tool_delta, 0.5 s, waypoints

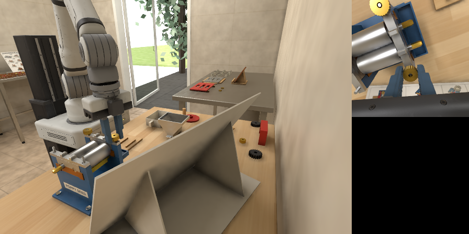R -176 247 447, 0 100 1, 67 -1 74, 23. Base. Camera 1245, -1 39 92, 100 2 0

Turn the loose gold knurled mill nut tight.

R500500499500500493515 B500500500
